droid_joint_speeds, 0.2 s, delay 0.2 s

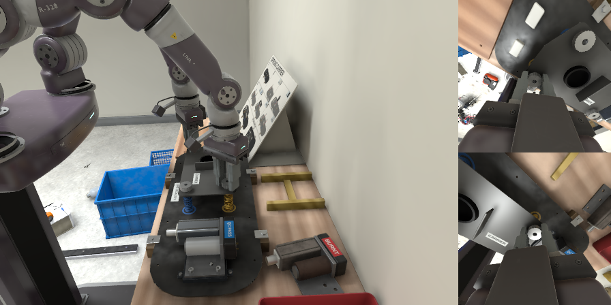R joints -14 40 27 75 0 38 -37, 501 -83 81, -1 0 -100, 77 -63 0, 28. L joints -12 23 38 98 -1 21 38, 399 116 80, 0 0 -100, 43 -90 -1, 28. Torso joints 759. Base. Camera 512 -696 497, -1 88 -48, 100 -2 -5

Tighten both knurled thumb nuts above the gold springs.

[0.00, 0.00, 0.01, -0.01, -0.01, 0.00, 2.08, 0.83, 0.00, 0.00, -0.01, 0.02, 0.00, -0.02, -2.07, 0.83, 0.000, 0.000, 0.000, 0.00]
